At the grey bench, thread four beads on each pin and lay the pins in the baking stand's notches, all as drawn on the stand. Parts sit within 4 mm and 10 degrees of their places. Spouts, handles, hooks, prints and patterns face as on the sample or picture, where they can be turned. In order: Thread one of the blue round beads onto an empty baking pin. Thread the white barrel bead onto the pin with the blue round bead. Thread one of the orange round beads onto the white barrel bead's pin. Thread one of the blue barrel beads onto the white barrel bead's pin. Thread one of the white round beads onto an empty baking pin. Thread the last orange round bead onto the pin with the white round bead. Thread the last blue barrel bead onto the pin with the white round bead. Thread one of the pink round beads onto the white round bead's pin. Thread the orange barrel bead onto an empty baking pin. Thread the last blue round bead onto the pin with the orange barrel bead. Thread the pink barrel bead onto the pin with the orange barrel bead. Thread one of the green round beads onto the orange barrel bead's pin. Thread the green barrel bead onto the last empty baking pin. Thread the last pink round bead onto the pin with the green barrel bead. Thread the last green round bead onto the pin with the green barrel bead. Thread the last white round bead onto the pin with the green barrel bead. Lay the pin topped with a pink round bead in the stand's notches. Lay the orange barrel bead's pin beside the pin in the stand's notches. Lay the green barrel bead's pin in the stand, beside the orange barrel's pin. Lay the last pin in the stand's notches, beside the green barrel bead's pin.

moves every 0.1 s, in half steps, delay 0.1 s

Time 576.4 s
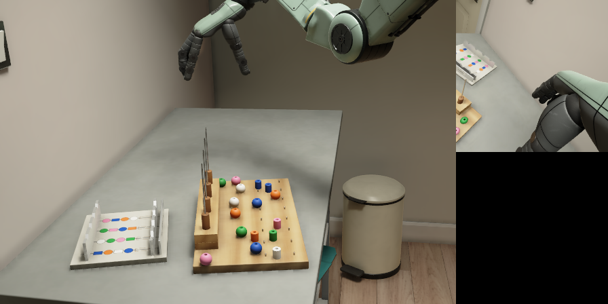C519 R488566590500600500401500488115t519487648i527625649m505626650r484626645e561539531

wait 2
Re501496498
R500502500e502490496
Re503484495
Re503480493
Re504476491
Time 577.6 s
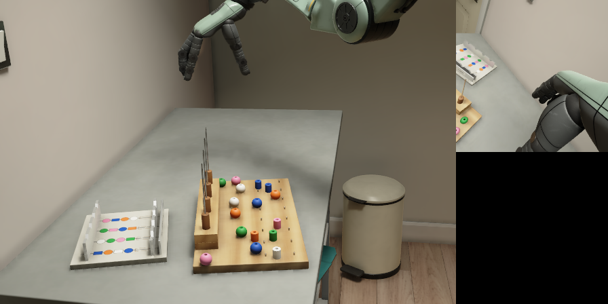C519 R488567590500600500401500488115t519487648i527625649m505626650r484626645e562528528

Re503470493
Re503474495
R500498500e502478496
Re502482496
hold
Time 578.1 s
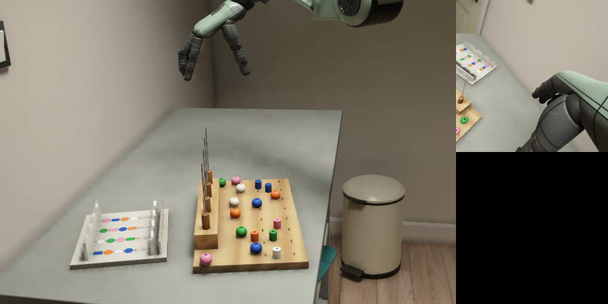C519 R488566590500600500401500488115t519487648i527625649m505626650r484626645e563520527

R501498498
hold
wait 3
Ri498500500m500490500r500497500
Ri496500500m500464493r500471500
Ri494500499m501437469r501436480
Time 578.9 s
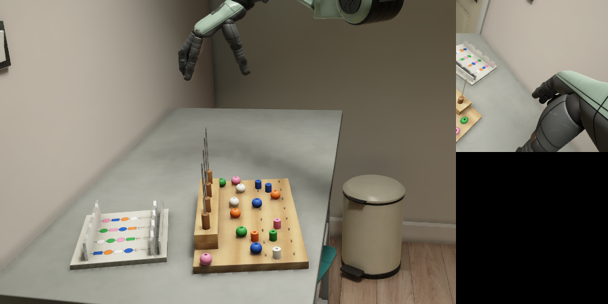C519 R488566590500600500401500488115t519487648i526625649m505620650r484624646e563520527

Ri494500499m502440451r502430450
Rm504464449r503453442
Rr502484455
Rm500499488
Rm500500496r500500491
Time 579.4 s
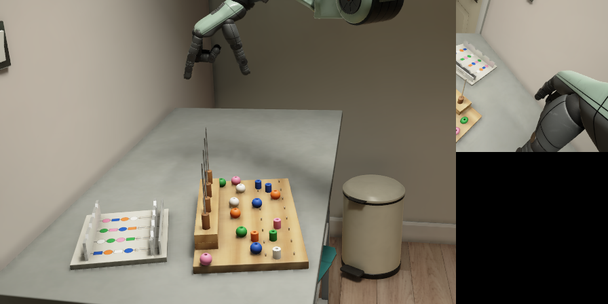C519 R488566590500600500401500488082t519487647i520625648m508552592r486548585e563520527

hold
Ri500498501
R502500496t500504501i500490502
R502502492t500507501i500486502
R503506484498498499500t500510501i500486501
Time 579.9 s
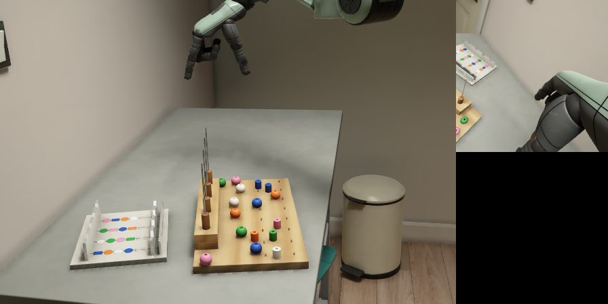C519 R489567590500600500401500488074t520491648i520615650m508553590r486548579e563521526

R508510475498496499500t500510500i500489500
R512512466496494498500t500510500i500490500
R513516458496492500500t500511500i500489500
R514518451494492499500t500511500i500489500
R515518450495494497500t500512500i500489500
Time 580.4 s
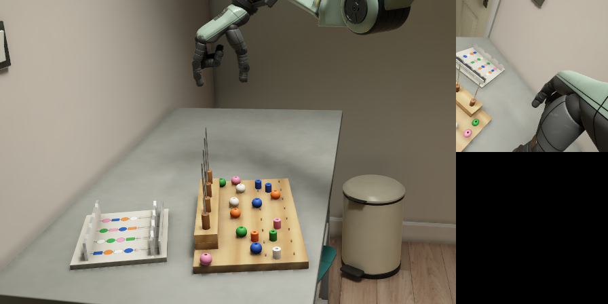C519 R491570581501600497402500483052t520505649i520600650m508553590r486548579e566527520

R515518450495494497500t500511500i500489500
R515520450494492499500t500511500i500489500
R517518450494492499500t500510500i501489500
R517518450495492497500t500510500i500494500
R515518450495492497500t500510500i500495500
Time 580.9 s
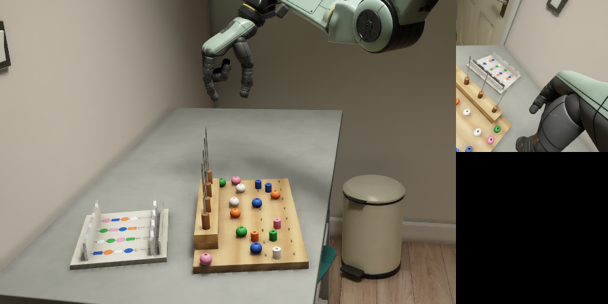C519 R496576565503600492403501475025t520523649i520582650m508552589r486548579e570533512

R515520450494492499500t500499500
R514520451494492499500t501509498i502487497m500500498r500501499
R516522452495494497500t500501500i500499500m500500501r500501500
R515526454496494498500t500504500m500500501
R514528456496494500500t499499501i499505501m500500501r500500501
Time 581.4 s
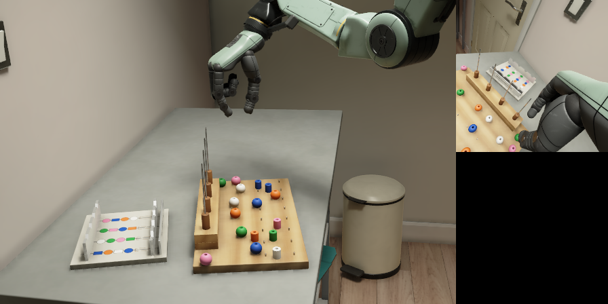C519 R500581553505599488405501469015t520530648i521576649m508552589r486549579e574538504

R514532456496494500500t499502500i499503500
R513534458496494498500t500502500i500501500
R512538461496496498500
R511540463496496498500
R511542468
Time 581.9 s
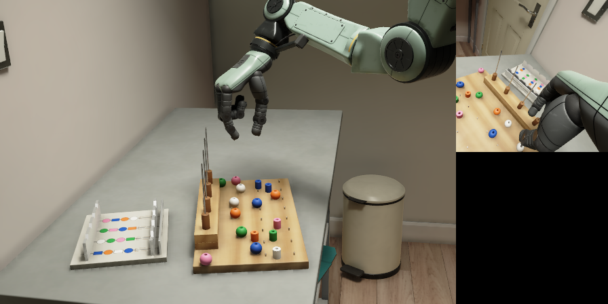C519 R504592540506599485407501464015t520532649i521580650m508553590r486549580e579542496

R512546470497498501500
R511548472497498501500
R509546476
R507544481
R505538485
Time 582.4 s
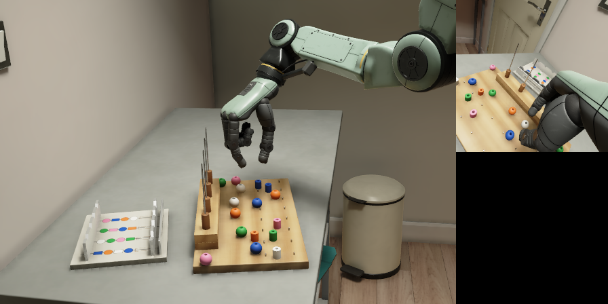C519 R507604533506598484407500463015t520532649i521580650m508553590r486549580e582544491

R503528488
R503516495
R502508496
hold
R500500500
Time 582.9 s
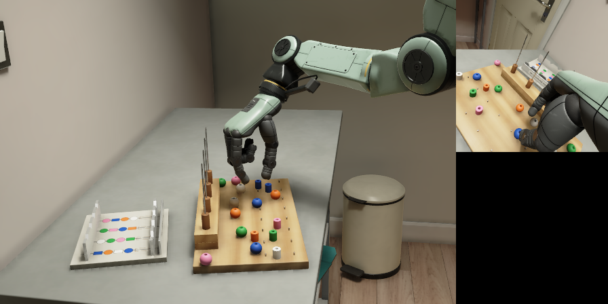C519 R507609531506598484407500463015t520532649i521580650m508553590r486549580e583545489

hold
hold
R500510500
R500524500
R500534500
R500536500
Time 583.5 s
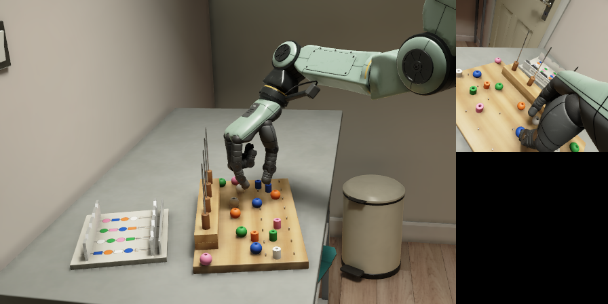C519 R507613531506598484407500463015t520532649i521580650m508553590r486549580e582544490

R500526500
hold
hold
R500500500
hold
hold
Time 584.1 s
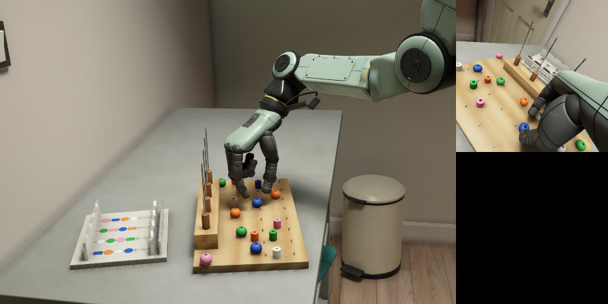C519 R507617531506598484407500463015t520532649i521580650m508553590r486549580e582544491

R500504500
R502510501
R502518501
R500522500i500499500
R500522500t500504500i500496500
R500520500500498500500t500505500i500495500
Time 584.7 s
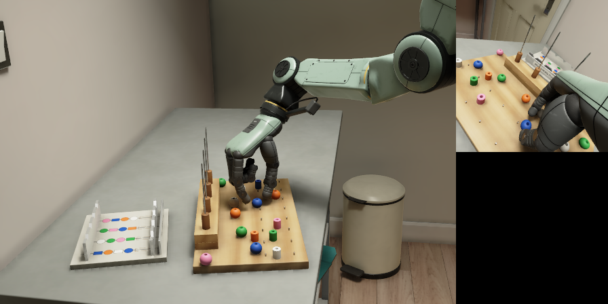C519 R507621532506598484407500463015t520532649i521579650m508553590r486549580e581544492

R500512500i501494500
R500504500t500504500i501494500
Rt499504500i500494500
Rt500502499i500497499
Rt500506498i501494498m500500498r500500498
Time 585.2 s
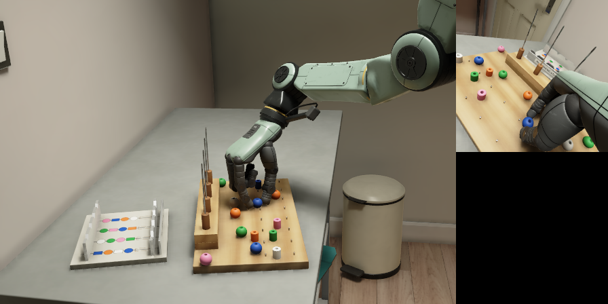C519 R507623532506598484407500462008t520535649i521573651m508552590r486549580e581543492

Rt500510497i501491496m500499496r500500496
Rt500511497
R501494498i501491497m500500496r500500496
R500478500m500500496r500500497
R497452505t501509498i501493498m500500496r500500497
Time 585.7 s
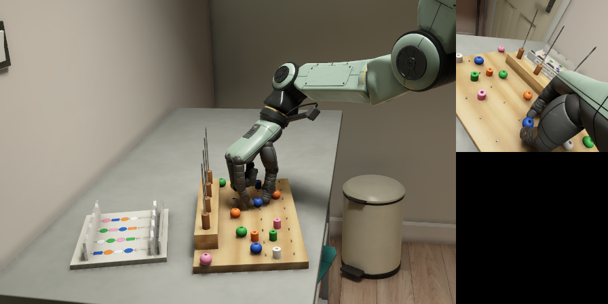C519 R508622532507598484407500462007t520536648i521572650m508552585r486549575e581544492

R495428511t501506499i501495499m500500496r500501497
R488416521500504500500t501505499i501496499m500500496r500501497
R478412527500508500500t501506499i501495499m500501497
R464416529498514499500t501507498i501493498m500501498r500501498
R454422531498518499500t501509498i501492498m500501498r500501498
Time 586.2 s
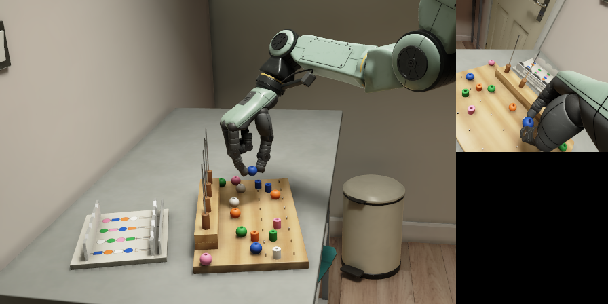C519 R504601537505599484406500467007t520536648i521573650m508553579r486550571e580543494

R445426532500524500500t501507498i501493498m500501498r500501498
R442432530500530500500t500504499i500496499m500500499
R441440527500528500500m500500501r500500501
R446452525500524500500m500499502r500499502
R457474521500518500500t501505499m500500503
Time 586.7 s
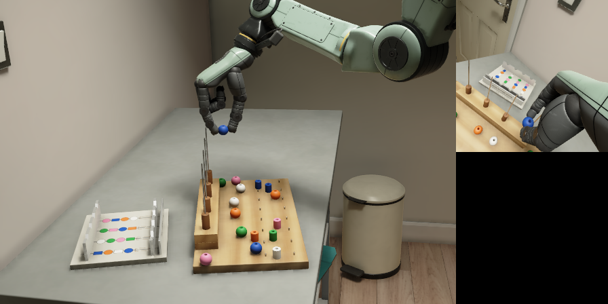C519 R488582545502598483401500490008t520536648i521573650m508553578r486551569e572539499

R467496518
R481504511500502500500i501495499m500500501r500500501
R493502506
hold
hold
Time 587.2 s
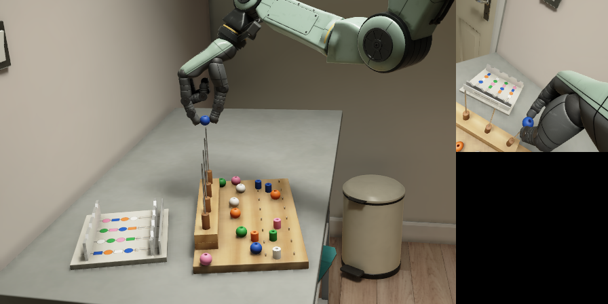C519 R482581548502598482400501496008t520536648i521573650m508553580r486550571e569537502

hold
R500506500501500503500
R500512500
R502516501501502503500
R500520500
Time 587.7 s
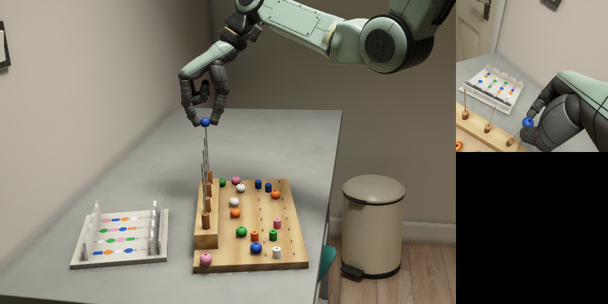C519 R482583549500599483400499497008t520536648i521573650m508553580r486550571e570538501

R501534498500500500500
R500546500
R500556500
R500560500
R500562500t501506499i501493498
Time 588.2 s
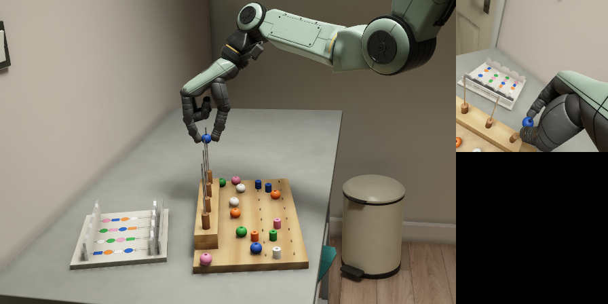C519 R482595548500598483400499497008t520536648i521573650m508553580r486550571e570538501

R500560500t500505499i500495498m500500499r500500499
R500546500t500502500i500498500m500500499r500500499
R500530500t500500499i500501500m500500501r500500501
R500514500t500499500i500501500m500500501r500500501
Ri500501500
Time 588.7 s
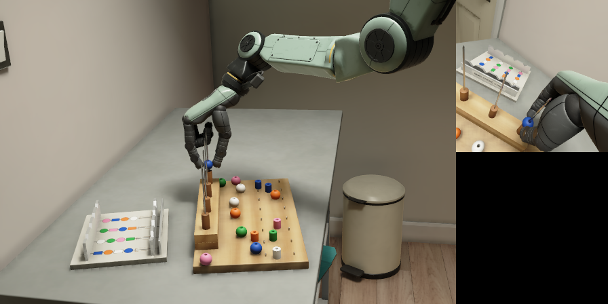C519 R482607548500598483400499496009t520535648i521574651m508553580r486550571e569537502

Rt500499500i500501500
Rt500497500i500503500
Rt500495500i499506500m500500502r500499502
Rt500496500r500499505
Rt500499500m500500503r500499506
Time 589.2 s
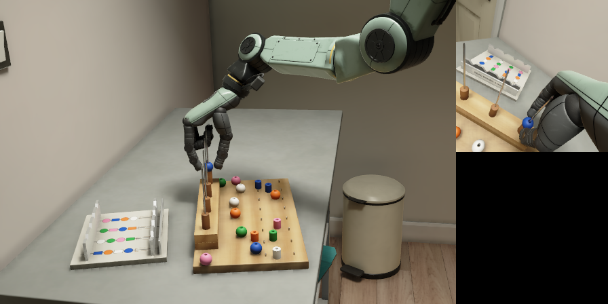C519 R482607548500599483400499497016t520531649i521579651m508553582r486549574e569537501

Rt500503500i500497499m499499508r500499506
R500486500t500501500i500497499
R500466500t500505500i501494499m500500504r500500501
R502438496500498500500t500501500i500500501m500501501r500500501
R502414492i500501500
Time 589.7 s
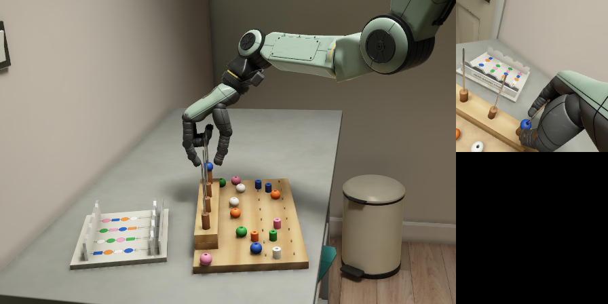C519 R482602548499599483400499497011t520534649i521576650m508552589r486548579e570538500

R503406479498494499500t500503499i500497499r500500499
R508414464497490496500t499500500i500499500r501500500
R513438444497484496500r501500500
R515464427495478496500t500503499i500497499m500500499r500500499
R521488415494474495500t501509498i501491497m500500496r499500496
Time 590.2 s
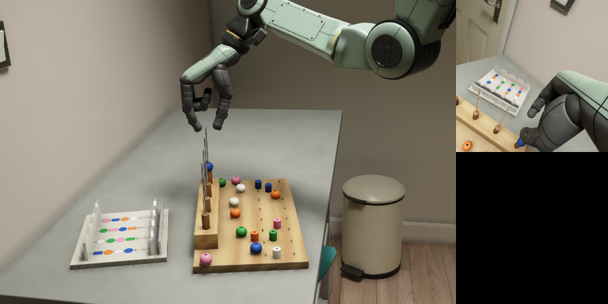C519 R485581539502598483401500487011t519534648i521576650m508553589r487548579e572540496

R525504406494470495500t500501500i500501500m500500501r499500500
R530516404494470495500m500500502r500500502
R535522404493470497500i499506502m500500502
R537528407495470497500m500500501
R539534412495470497500
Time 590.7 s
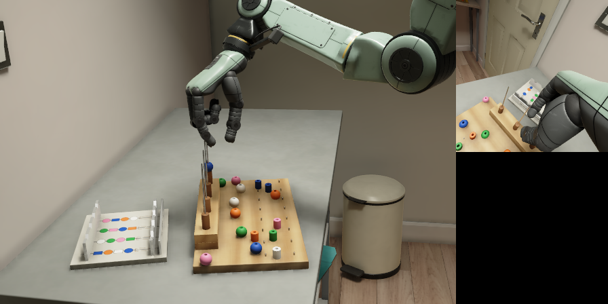C519 R493584513511597480408502461009t519536648i521576650m508553589r487548580e578544485

R540540415493472497500
R543546419493474497500
R546552422493474497500
R548556427494474499500
R544560435494476499500
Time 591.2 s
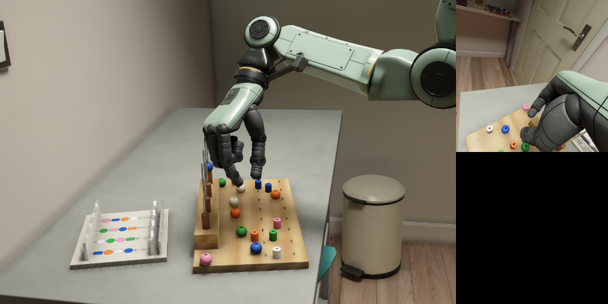C519 R505596491519596480421502438009t519536648i521577650m508553590r487548580e587547476

R538564443494480499500
R527564462496486500500
R517560479498492499500
R507550490498496499500
R502540496
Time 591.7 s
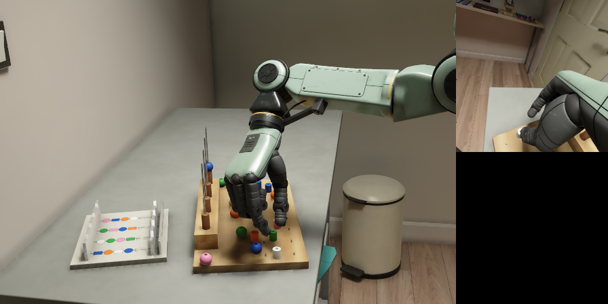C519 R513613479522595479431500427009t519536648i521577650m508553590r487548580e590548473

R500522500
R500506500
hold
hold
R500506500
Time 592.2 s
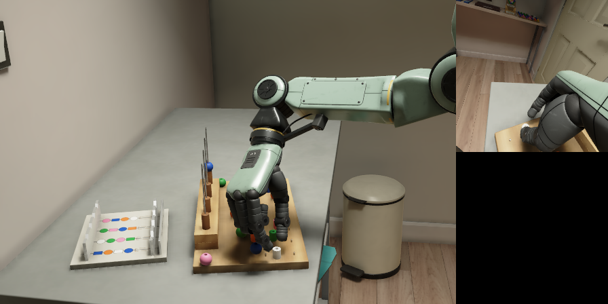C519 R513617479522595479431500427009t519536648i521577650m508553590r487548580e590548473

R500514500
R502520501
R502522501t500501501i500498500
R502520501t500504500i500495500
R502516501i500494500
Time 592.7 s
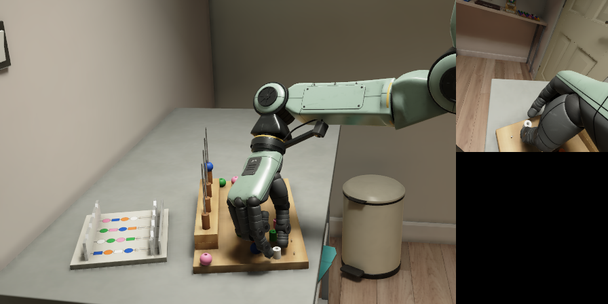C519 R513622479522595479431500427009t519536649i521576650m508553590r487548580e589548474

Rt500505500i501494500
Rt500504500i501494500
Rt499500500i500498500
Rt500503499i501495498m500500499r500500499
R501504498t500507498i501492497m500499496r500500496
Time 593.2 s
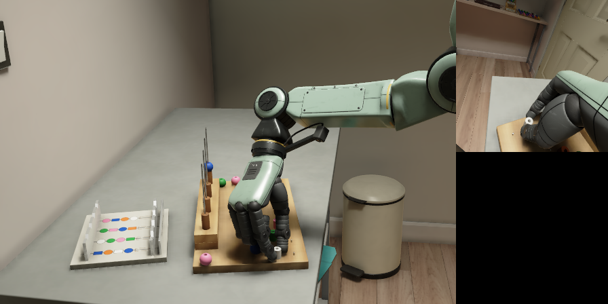C519 R514623479522595479431500427003t520539649i521570651m508553590r487548580e589548474

Rt501510497i502490496
R501500498t500509497m500500496r500500496
R501484498t500510497i501491497m500500496r500500497
R497464501500502500500t501509498i501492498m500500496r500500497
R492438507500508500500t501506499i500496499m500500496r500500497
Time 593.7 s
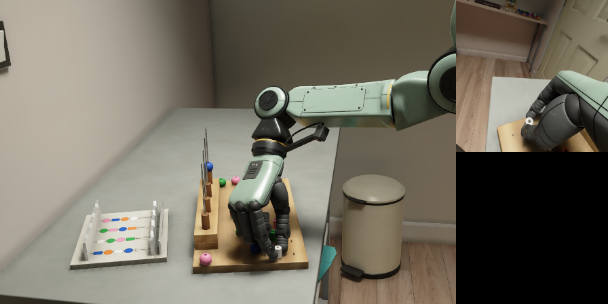C519 R514621479522595479431500427001t519540648i522569650m508552584r487548574e590548473

R487418518500516500500t502504499m500500496r500501497
R478412536500524500500t502505499m500501497
R471418553498530499500t502506498i501494498r500501498
R464430571498532499500t501507498i501493498m500501498r500501498
R461444583500532500500t501509498i501492498m500501498
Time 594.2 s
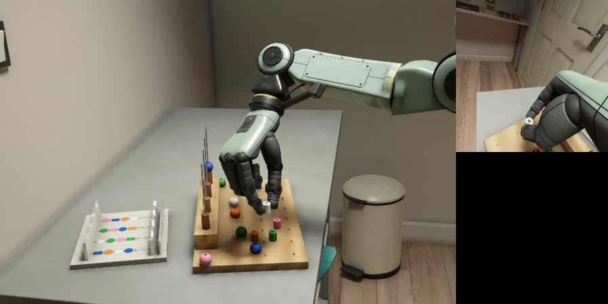C519 R508599488517595475418500443002t520540648i522569650m508553579r487550571e589548475

R462456590500530500500t501507498i501493498m500501497r500501498
R462464595501528498500t501508498i501492498r500501498
R464466596501530498500t501507498i501493498
R464468596500530500500t501508498i501492498
R464470596502528501500t501509498i501491497
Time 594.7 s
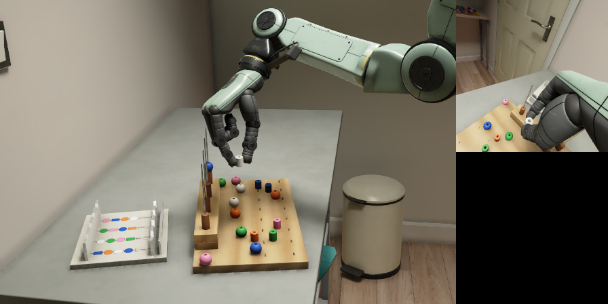C519 R497588514510595470405500469002t520540648i521569650m508554576r487551568e580544487

R464468596502528501500t502510497i502490496
R463470593502530501500
R463474591502528501500m500500499
R469484574502524501500i501491497r500501500
R476496560502518501500
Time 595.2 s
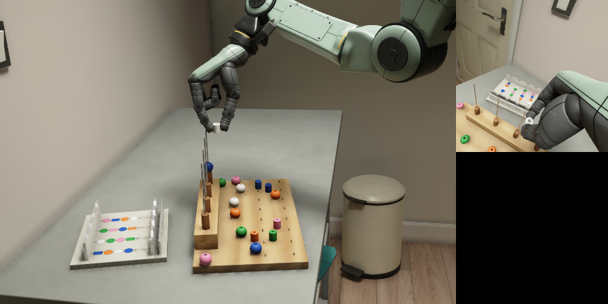C519 R486580540501595469400500495002t520540648i522569650m508554576r487551568e571539500

R482506542503514499500
R485506531503510499500
R492504516502506501500
Rt501508498i501492498
Rt501505499i501495499m500500501
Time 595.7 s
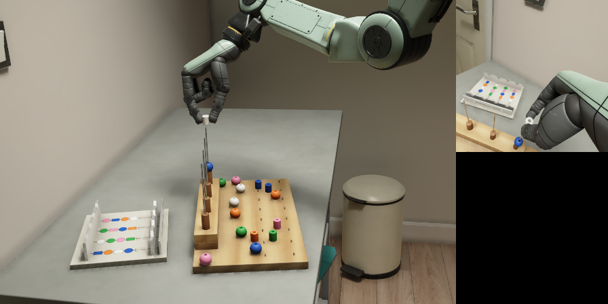C519 R483581549498595469400500506002t520541648i521569650m508554576r487552568e569536504

Rt501504499i501496499m500499502r500499502
Rm500499503
Rm500499503r500498503
R500502500m500500503
R498504499499500502500
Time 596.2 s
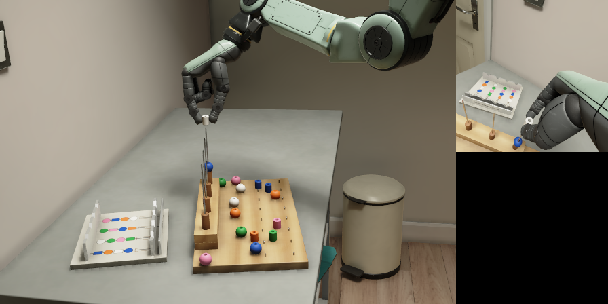C519 R483581549498595470400500505002t520540648i522570650m508553579r487550570e569537504

R498508499500500504500
R498510499500500504500
R497514501
R499520502499500502500
R500532500
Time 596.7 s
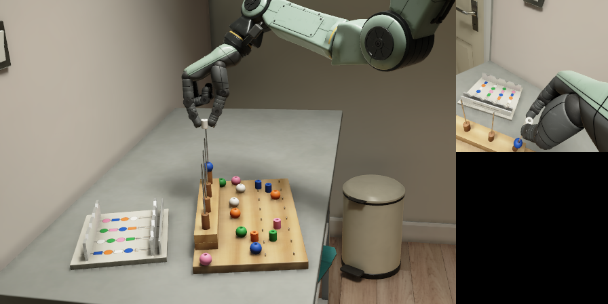C519 R482585549495595469400497505002t520540648i522570650m508553580r487550571e570537504

R501548498
R501560498
R500564500i500494498r500500501
R500556500t501502499i500497499
R500540500t500501500i501500500r500500499
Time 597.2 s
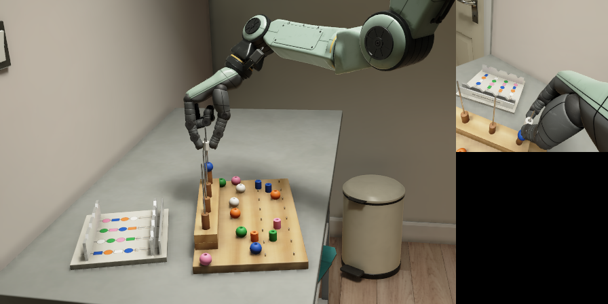C519 R482599548495595468400497505002t520540648i521570650m508553580r487550571e570536504

R500522500t500499500i500501500r500500499
R501508498i500501500
R501502498t500499500i500501500
Rt500499500i500502500
Rt500496500i499505500
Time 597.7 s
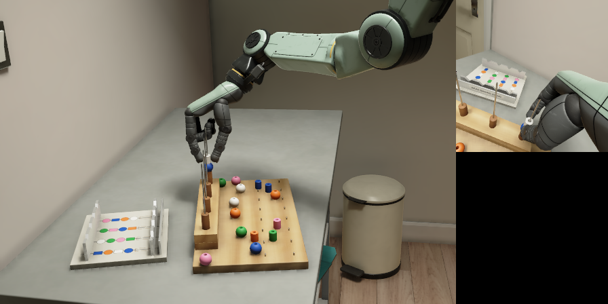C519 R482603548495595469400497505005t520538648i522572650m508553580r487550571e569536504

Rr500500501
Ri499504500m500499504r500499505
Rt499500500m500499506r500499506
R501496507500498500500t500499500i500503500m500499506r500499506
R501492521502492501500t500498500i500503500m500499504r500500504
